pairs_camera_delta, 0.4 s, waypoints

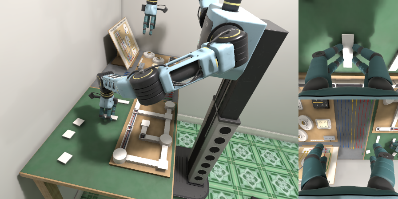R 0 -414 1009, -10 78 61, -15 60 -79, 112, tips 19 -66 131, 19 66 131, -19 66 131, -19 -66 131. L -212 83 893, -10 78 62, 16 -60 79, 19, tips 19 16 130, 19 -18 131, -19 -18 131, -19 17 130. Base. Camera 658, 10 -78 -62

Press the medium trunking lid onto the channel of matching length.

R: position x=+0 y=+0 z=+0 rotation rx=+0.0 ry=+0.0 rz=+0.0 | L: position x=+15 y=-39 z=-32 rotation rx=+1.2 ry=-9.3 rz=-7.2 grip=-15 thumb thumb_x=+0 thumb_y=-17 thumb_z=-7 index index_x=+0 index_y=+30 index_z=-16 middle middle_x=+0 middle_y=+30 middle_z=-15 ring ring_x=+0 ring_y=-28 ring_z=-15 | base forward=+0 left=+0 turn_left=+0.0
